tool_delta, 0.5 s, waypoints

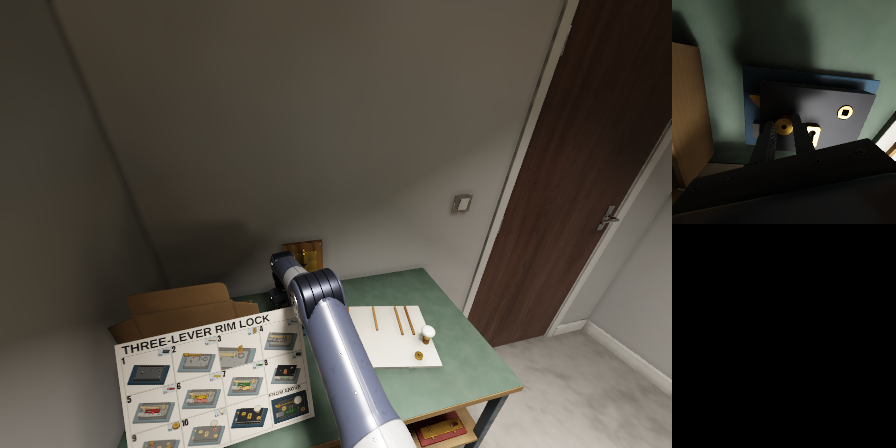R -171 717 655, 0 100 -2, 79 1 61, 24. Base. Camera 776, 0 47 88, 100 0 0

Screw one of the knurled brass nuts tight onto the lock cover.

R500500499500500466515 B500500500
